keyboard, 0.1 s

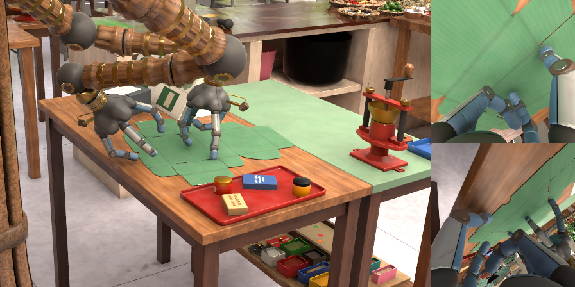R -174 673 1672, 63 73 27, 67 -68 30, 85, tips 0 -45 179, -26 0 113, 0 60 179, -60 0 179. L -21 707 1795, -19 98 -8, 40 1 -92, 195, tips 0 111 178, -26 0 114, -2 -111 179, -32 0 179. Base. Camera 724, 1 37 93, 100 -4 0

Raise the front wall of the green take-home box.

R> d4 f2 w1
